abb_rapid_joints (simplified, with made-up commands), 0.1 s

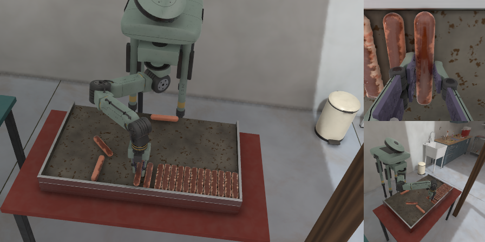R joints 45 104 -79 87 104 -102 45, 770 -1 43, -1 0 -100, -1 -100 0, 24. Torso joints 569. Base. Camera 1789 153 1284, -74 0 -68, -8 99 9
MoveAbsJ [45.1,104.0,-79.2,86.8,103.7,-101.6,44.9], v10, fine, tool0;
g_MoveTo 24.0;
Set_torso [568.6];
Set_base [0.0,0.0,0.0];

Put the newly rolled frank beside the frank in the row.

MoveAbsJ [44.7,103.3,-80.6,88.0,103.2,-99.5,45.8], v150, fine, tool0;
g_MoveTo 22.0;
Set_base [-0.2,-0.2,0.0];
